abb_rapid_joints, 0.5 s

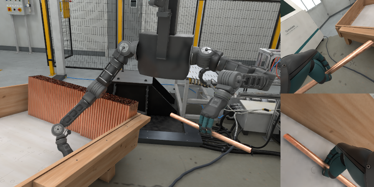R joints 21 28 -5 38 75 -62 -115, 495 -436 255, 16 -6 -99, 34 94 -1, 21, tips 14 27 125, 20 63 126, 4 63 125, -11 63 122. L joints 59 69 -54 111 75 -65 12, 545 290 700, -1 1 -100, -88 47 1, 14, tips 14 -32 124, 22 -61 125, 4 -62 123, -12 -61 121. Torso joints 18. Base. Camera 1330 232 1145, -89 -26 -38, -29 95 4
T_ROB_R: MoveAbsJ [20.6,28.4,-5.1,37.9,75.2,-62.1,-115.4], vmax, fine, tool0;
T_ROB_R: g_MoveTo 21.4;
T_ROB_R: Set_thumb [14.5,27.0,124.7];
T_ROB_R: Set_index [20.2,63.5,125.6];
T_ROB_R: Set_middle [4.3,63.4,125.5];
T_ROB_R: Set_ring [-11.5,63.1,121.8];
T_ROB_L: MoveAbsJ [59.4,68.7,-53.8,111.2,75.4,-64.9,11.6], vmax, fine, tool0;
T_ROB_L: g_MoveTo 14.1;
T_ROB_L: Set_thumb [13.8,-32.2,124.3];
T_ROB_L: Set_index [21.5,-60.7,125.3];
T_ROB_L: Set_middle [4.3,-61.8,123.2];
T_ROB_L: Set_ring [-11.8,-60.8,121.1];
Set_torso [18.4];
Set_base [0.0,0.0,0.0];

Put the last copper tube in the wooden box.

T_ROB_R: MoveAbsJ [20.4,28.5,-5.1,38.3,75.2,-62.1,-115.2], vmax, fine, tool0;
T_ROB_R: g_MoveTo 36.3;
T_ROB_R: Set_thumb [15.0,20.8,124.4];
T_ROB_R: Set_index [21.2,72.7,125.0];
T_ROB_R: Set_middle [4.3,72.8,124.5];
T_ROB_R: Set_ring [-12.5,72.4,121.8];
T_ROB_L: MoveAbsJ [59.5,68.7,-53.8,111.2,75.5,-64.9,11.6], vmax, fine, tool0;
T_ROB_L: g_MoveTo 0.4;
T_ROB_L: Set_thumb [14.3,-51.3,117.2];
T_ROB_L: Set_index [20.5,-47.0,120.4];
T_ROB_L: Set_middle [3.9,-59.8,122.3];
T_ROB_L: Set_ring [-11.2,-58.3,120.0];
Set_base [-0.3,-0.1,0.0];
